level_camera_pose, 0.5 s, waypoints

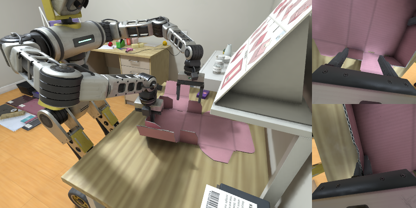R -26 454 593, 6 98 17, 96 -1 -30, 3. L 148 385 674, -2 100 -9, -96 0 30, 88. Base. Camera 473, -1 52 85, 100 1 0
R493614398506598517596499470003 L537596419498600491404500530088 B500500500

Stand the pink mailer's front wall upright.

R494616398505598517595500470000 L547607422498600493404500530088
